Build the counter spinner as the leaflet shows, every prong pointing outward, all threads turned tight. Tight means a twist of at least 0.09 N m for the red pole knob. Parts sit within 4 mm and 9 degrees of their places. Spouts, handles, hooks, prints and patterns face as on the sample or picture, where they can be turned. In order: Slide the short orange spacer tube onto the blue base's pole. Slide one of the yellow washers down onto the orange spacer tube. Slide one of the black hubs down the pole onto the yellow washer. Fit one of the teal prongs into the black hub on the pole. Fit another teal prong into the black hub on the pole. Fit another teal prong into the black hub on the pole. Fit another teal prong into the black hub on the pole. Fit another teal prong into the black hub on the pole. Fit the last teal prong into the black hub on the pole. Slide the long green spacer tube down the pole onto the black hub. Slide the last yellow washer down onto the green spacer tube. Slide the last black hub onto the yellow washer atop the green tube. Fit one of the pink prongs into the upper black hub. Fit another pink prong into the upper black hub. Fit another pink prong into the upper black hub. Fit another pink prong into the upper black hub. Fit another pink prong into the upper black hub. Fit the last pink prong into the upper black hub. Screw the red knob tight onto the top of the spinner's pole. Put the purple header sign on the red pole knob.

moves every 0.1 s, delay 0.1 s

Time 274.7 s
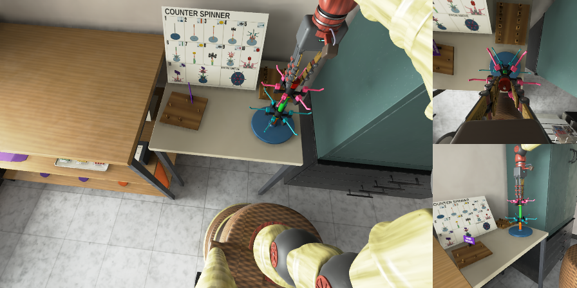C565 R560613358500600499599500489028e551527255

R501499499500556501500e500504501
R501499499500556501500
R501499499500556501500
R501499499500556501500
R502499499500556501500
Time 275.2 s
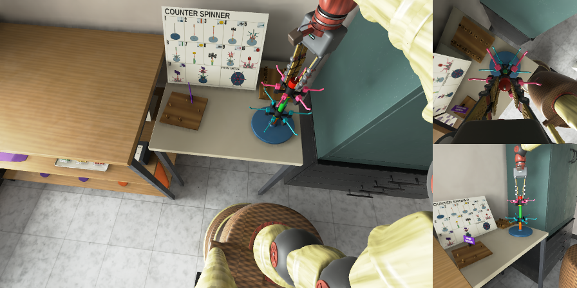C565 R559613358499600499540500408028e551528255

R502499499500556501500
R502499499499556500500
R502499499499556500500
R502499499499556500500
R502499499499556501500
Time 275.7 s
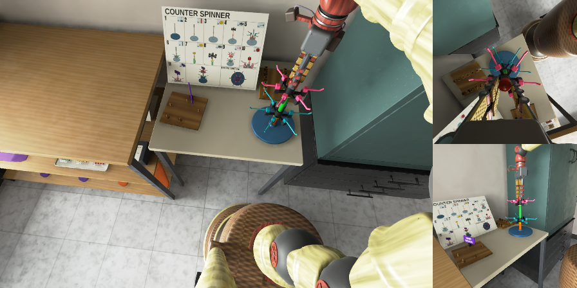C565 R560613358499600500441500419028e551528255

R502499499499555501500
R501499499498549501500
R501499498498540501500
R501499498499524501500
hold
